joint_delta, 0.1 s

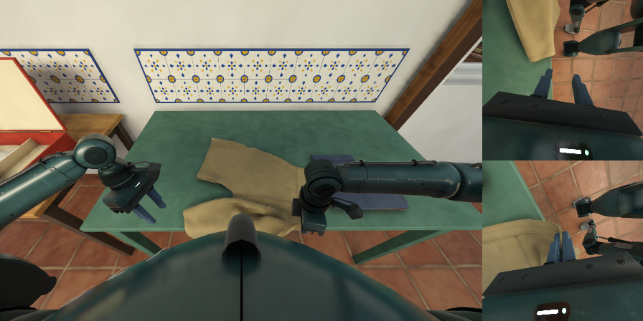R joints 71 50 -98 130 73 -87 3, 281 -182 899, -13 -9 -99, -98 19 11, 3. L joints 26 63 -34 126 87 -95 129, 305 235 950, -19 -28 -94, -97 21 14, 38. Torso joints 454. Base. Head 0 48. Camera 108 1 1380, 67 0 -74, 0 -100 0

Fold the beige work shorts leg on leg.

R503475508473510499496498 L499501501500500501499500 B489491500
